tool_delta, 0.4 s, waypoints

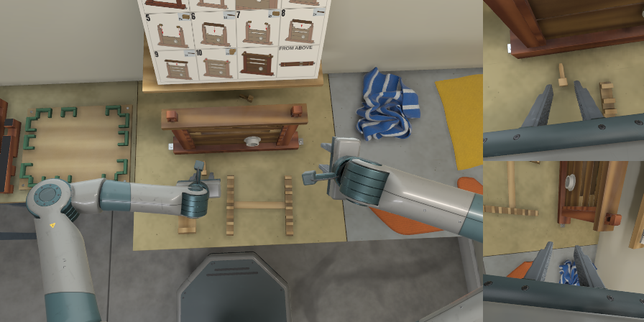R 217 799 197, -1 91 41, 5 -41 91, 44. L -128 1076 194, -2 91 42, 100 0 5, 45. Base. Camera 1110, 0 97 23, 100 0 0

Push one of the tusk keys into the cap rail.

R500500500 L500500518500500500500
